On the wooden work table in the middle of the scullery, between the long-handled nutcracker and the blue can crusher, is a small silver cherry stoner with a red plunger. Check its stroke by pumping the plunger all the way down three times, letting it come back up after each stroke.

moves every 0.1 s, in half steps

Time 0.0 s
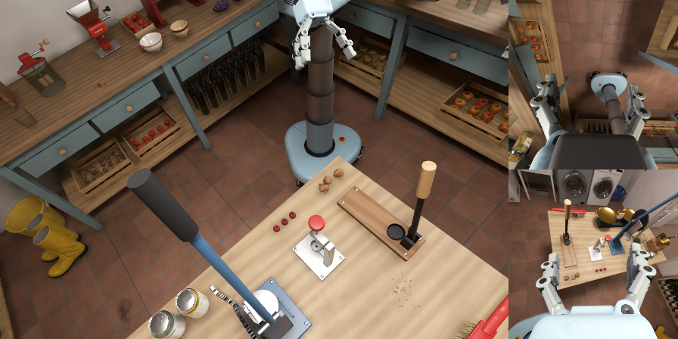C556 R521603382519554418414469460104e432570445 L682675459501600500423500436104e634645517

hold
R499498498
R499494490499502496500
R497490473497502492500
R493486454495504487500
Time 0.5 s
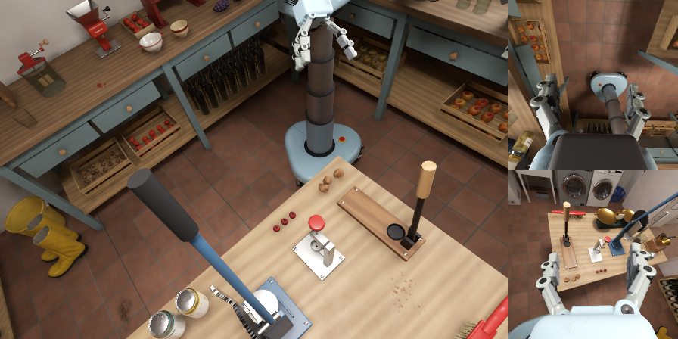C556 R521602379519553417413471461104e432572444 L682675459501600500423500436104e634645517

R486486435494508483500 L498498501
R479488420494512481500
R473496410494514481500e506592475
R466508402495516479500e514618468
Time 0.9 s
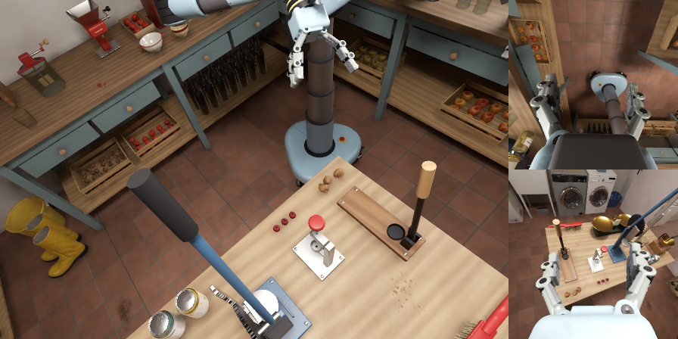C556 R517600366520548415408479467104e431588438 L682675459501600500423500436104e633645517

R459528398497518480500e527626468
R455550399502522482500e535626473
R459570406506522485500e545626476
R468586418509520489500
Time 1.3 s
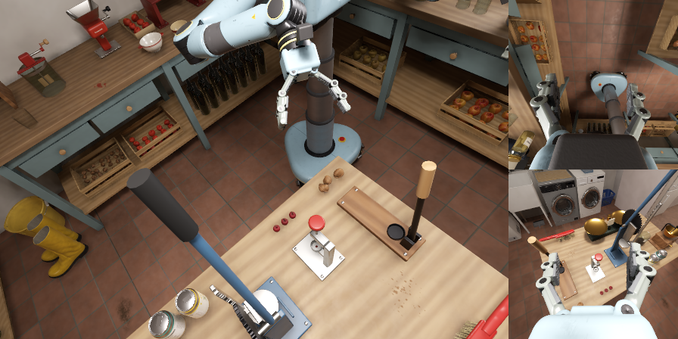C556 R508609343514547413402494480104e438613433 L682675458501600500423500436104e633644517

R475598434510518492500
R484598448511516494500
R493594462511514496500
R500580475512510498500
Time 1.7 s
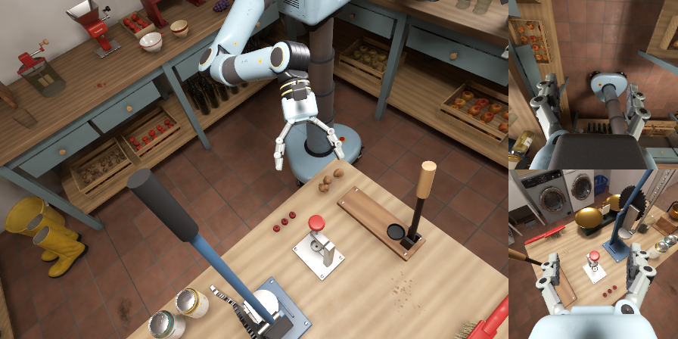C556 R504629331508554416400500491104e449632431 L682675459501600500423500436104e633645517

R504558486508506499500
R502534493504504501500
hold
hold
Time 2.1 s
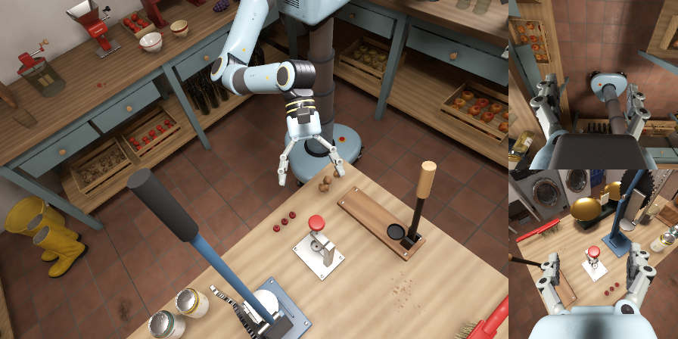C556 R505638329505557418400500494104e454638431 L682675459501600500423500436104e633645517

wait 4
R499498503
hold
hold
hold
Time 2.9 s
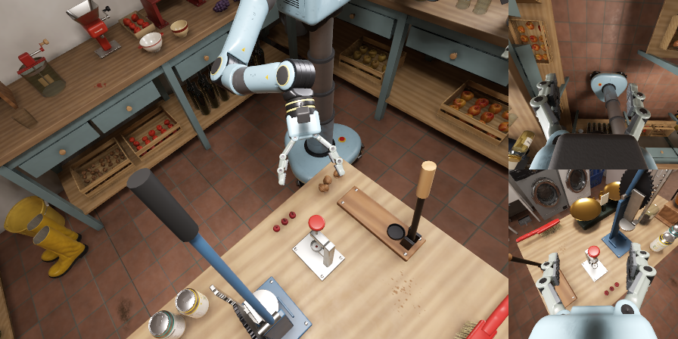C556 R505638329505557418400500494104e454638431 L682675459501600500423500436104e633645517

R503504490500500500460
R505510477500500500460
R506518468498500501460
R507520464497500499460
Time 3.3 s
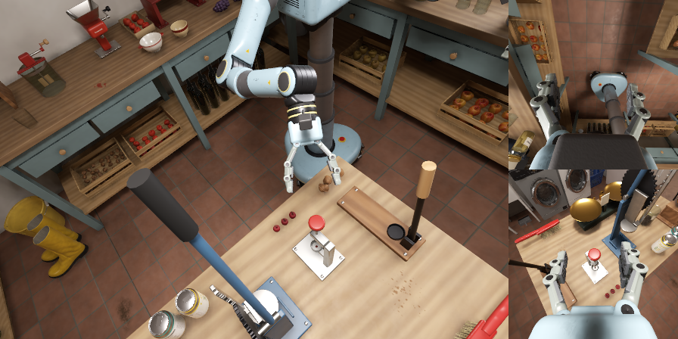C556 R505640325505557418400500494077e459641430 L682675459501600500423500436104e633645517

R505522465497500499460
R505524466498500501460
R505528471496500501460
R505532473496500499466
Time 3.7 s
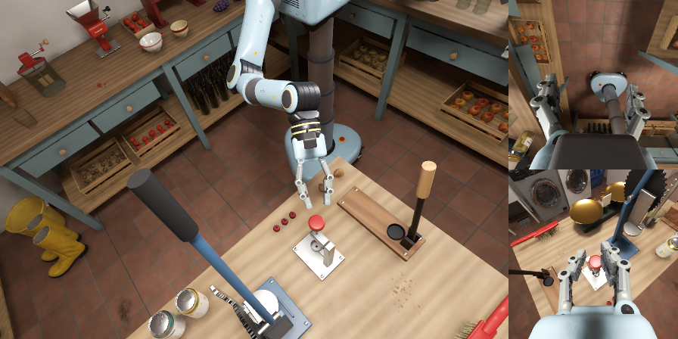C556 R506646318505556418400500493019e466644429 L682675459501600500423500436104e633645517

R502534476
R502536482
R501534489498500501500
R501536496
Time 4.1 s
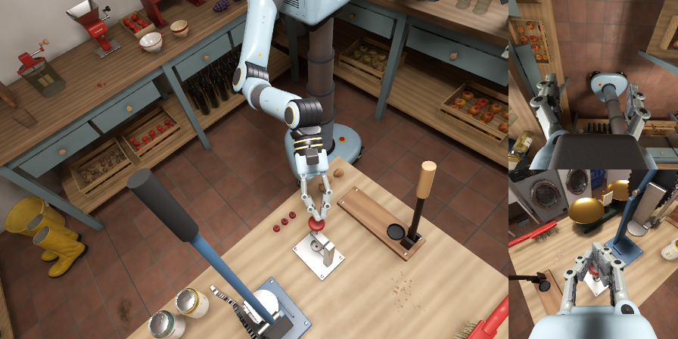C556 R507653314506555417400500493000e469647429 L682675459501600500423500436104e633645517

R499546498
R500558500
R501566502
R501572502
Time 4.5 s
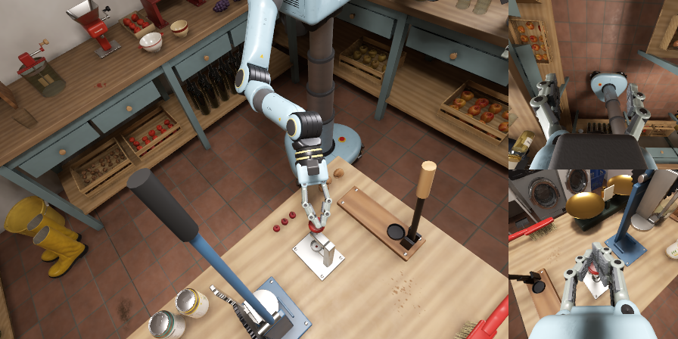C556 R507663314505554416400500493000e470650432 L682675459501600500423500436104e633645517

R501572502
R501568502
R500560500
R500554500
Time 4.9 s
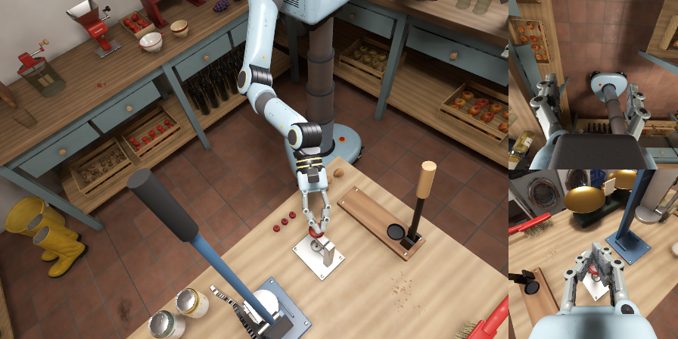C556 R507671314505552415400499493000e471653434 L682675459501600500423500436104e633645517

R500544500
hold
hold
R500546500
R500550500
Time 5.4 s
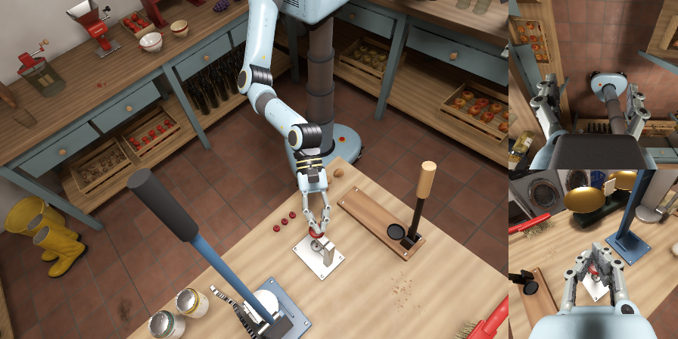C556 R507671314505551414400499493000e471654434 L682675460501600499423500436104e633645517

hold
R500546500
R500528500
R500506500
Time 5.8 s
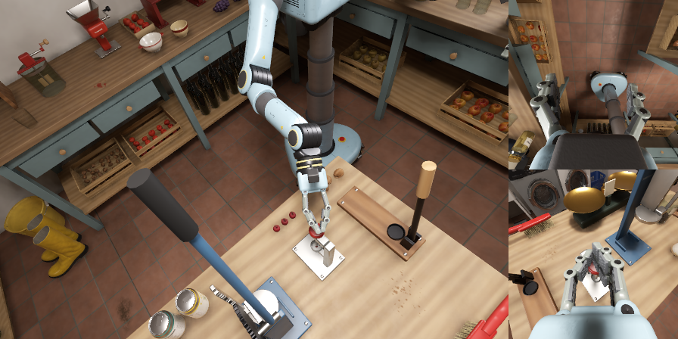C556 R507671314505551414400499493000e471654434 L682675460501600499423500436104e634645517

R500472500
R500448500
R500442500
R500446500
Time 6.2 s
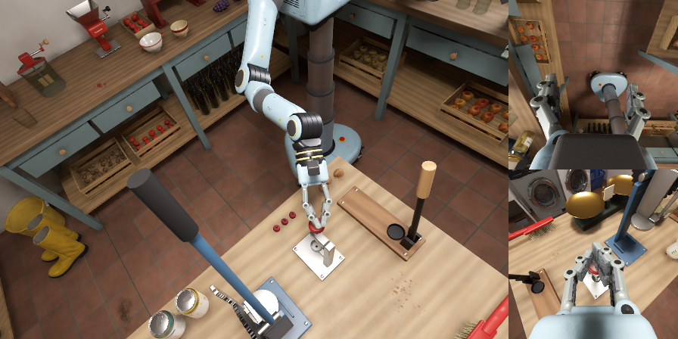C556 R507661314505554416400499493000e470650431 L682675459501600500423500436104e634645517

R500460500 L500500500
R500478500
R501510502
R501540502
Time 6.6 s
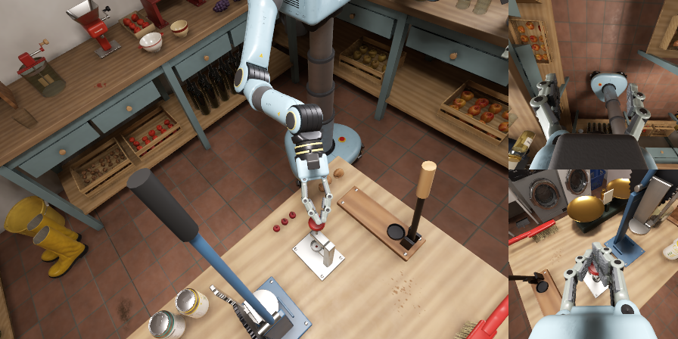C556 R507656314505555417400500493000e470648430 L682675459501600500423500436104e634645517

R500564500
R500574500
R498580501
R498580501
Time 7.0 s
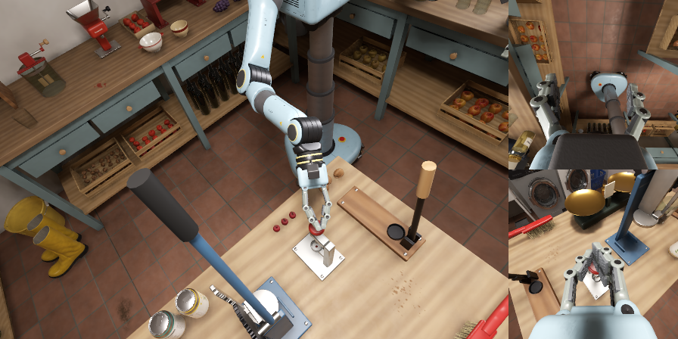C556 R507666314505553416400500493000e471652433 L682675459501600500423500436104e634645517

R498570501
R498558501
R497550499
R497546499
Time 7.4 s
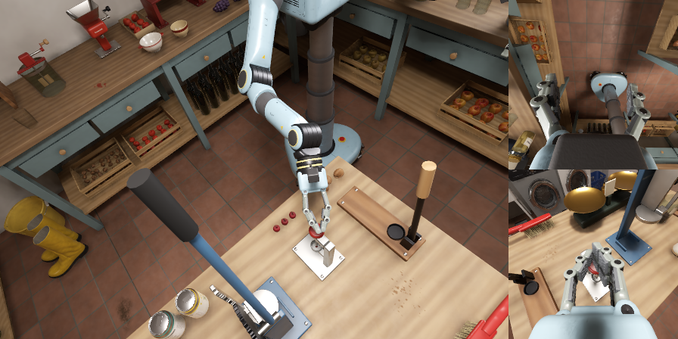C556 R507671314506551414400499493000e471654434 L682675460501600499423500436104e634645517

R497528499
R497506499510502499500
R497472499
R497448499
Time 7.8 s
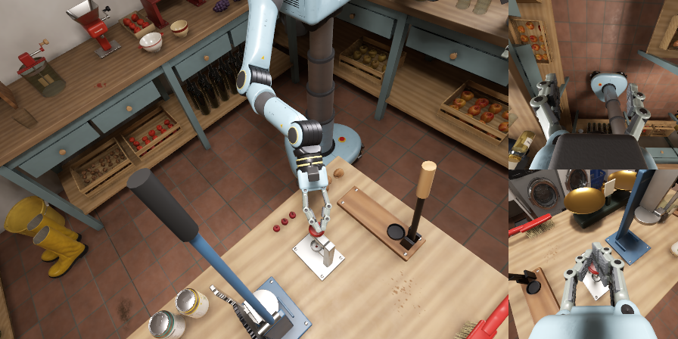C556 R507667314505553415400500493000e471652433 L682675459501600500423500436104e634645517

R498442501
R500446500
R499460498
R499478498
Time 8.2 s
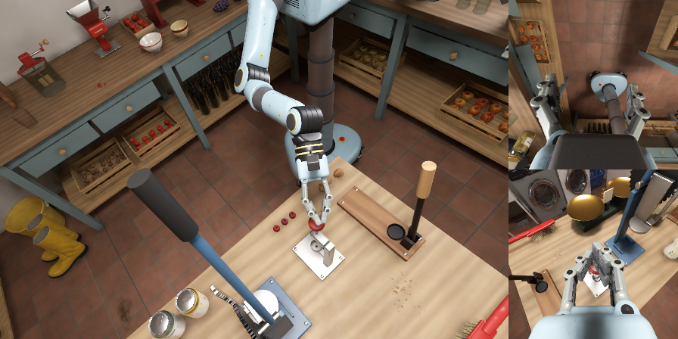C556 R507656314505555417400500494000e470648430 L682675459501600500423500436104e634645517

R498510501
R499540503
R501564502
R500576500
